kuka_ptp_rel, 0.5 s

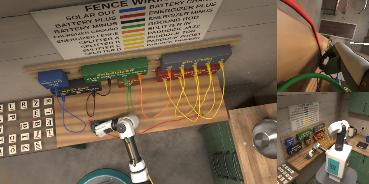R joints 14 24 94 86 -85 -135, 494 -176 10, 68 48 -55, -56 83 3, 0, tips 14 39 123, 15 64 126, 7 45 63, -10 43 56, -22 42 51. Torso joints 429. Base. Camera 245 -339 1293, 26 -8 -96, -29 -96 0

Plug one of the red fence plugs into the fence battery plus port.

PTP_REL {A1 1.23, A2 -0.29, A3 -1.70, A4 -0.23, A5 -0.45, A6 -0.62}
GRIP(0.1)
SET_thumb({thumb_x 0.4, thumb_y -1.1, thumb_z -0.2})
SET_index({index_x -1.1, index_y 1.6, index_z 0.3})
SET_middle({middle_x 0.1, middle_y -0.1, middle_z 1.6})
SET_ring({ring_x 0.1, ring_y -1.2, ring_z 1.5})
SET_little({little_x -0.5, little_y -1.0, little_z 0.9})
